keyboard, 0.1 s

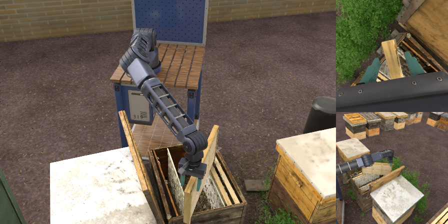R 92 1049 887, -5 99 -13, -93 0 37, 60. Camera 1499, 0 59 81, 100 0 0

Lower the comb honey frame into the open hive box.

> d3 w8
